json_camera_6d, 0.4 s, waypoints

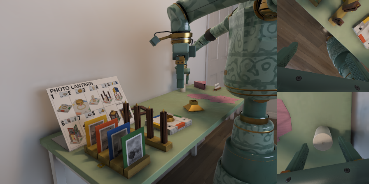R 387 -87 1631, 4 97 22, -79 -11 60, 68. L 140 -37 623, 4 97 24, 23 -24 94, 110. Base. Camera 394, -5 -97 -23
{"right": {"position": [0.387, -0.087, 1.631], "rotation": [-0.606, 0.199, -0.770, -0.795, -0.107, 0.597], "gripper": 0.068}, "left": {"position": [0.140, -0.037, 0.623], "rotation": [-0.972, -0.012, 0.235, 0.231, -0.240, 0.943], "gripper": 0.110}, "base": [0.000, 0.000, 0.000]}

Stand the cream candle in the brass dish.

{"right": {"position": [0.388, -0.059, 1.637], "rotation": [-0.600, 0.204, -0.773, -0.799, -0.108, 0.592], "gripper": 0.068}, "left": {"position": [0.140, -0.037, 0.623], "rotation": [-0.972, -0.012, 0.235, 0.231, -0.240, 0.943], "gripper": 0.110}, "base": [0.000, 0.000, 0.000]}
